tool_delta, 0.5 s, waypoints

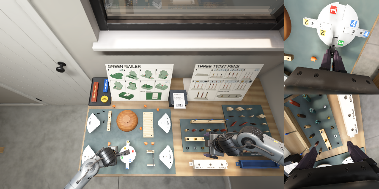R 359 784 4, 0 100 0, -17 0 -98, 94. L -165 893 -50, 0 100 0, 1 0 -100, 12. Base. Head 0 69. Camera 1813, 0 93 36, 100 0 0

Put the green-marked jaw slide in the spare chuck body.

R500500500 L507500500500500500512
